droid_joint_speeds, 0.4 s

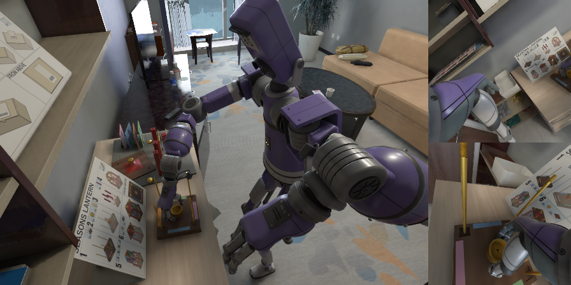R joints 82 11 -96 72 70 -50 23, 473 87 52, -23 -7 -97, 68 70 -21, 57, tips 15 11 125, 24 82 126, 7 82 125, -10 40 66. L joints 86 108 -39 103 103 -86 2, 300 500 463, 0 0 -100, -100 0 0, 96, tips 15 12 123, 21 -106 124, 4 -106 125, -13 -107 122. Torso joints 518. Base. Camera 414 689 893, -15 -76 -63, -97 23 -4

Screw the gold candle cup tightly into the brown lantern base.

[-0.08, -0.33, 0.28, -0.78, 0.88, -0.47, -2.43, 0.41, 0.000, 0.000, 0.000, 0.000, 0.000, 0.000, 0.000, 0.000, 0.000, 0.000, 0.000, 0.000, 0.00, 0.00, 0.00, 0.00, 0.00, 0.00, 0.00, 0.00, 0.000, 0.000, 0.000, 0.000, 0.000, 0.000, 0.000, 0.000, 0.000, 0.000, 0.000, 0.000, 0.000, 0.000, 0.000, 0.000]
